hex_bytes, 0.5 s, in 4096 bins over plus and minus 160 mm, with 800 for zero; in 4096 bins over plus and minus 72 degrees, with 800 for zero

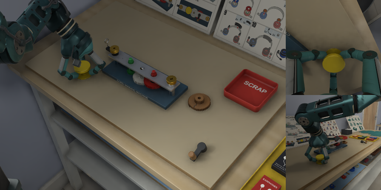R -261 875 937, 0 100 0, -93 0 37, 38, tips 0 -27 137, 24 14 137, -24 14 137. Base. Camera 894, -7 72 69, 100 9 0

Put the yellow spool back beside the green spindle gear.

800800800800800800DB78008557F77D87E58058287E4805800800800
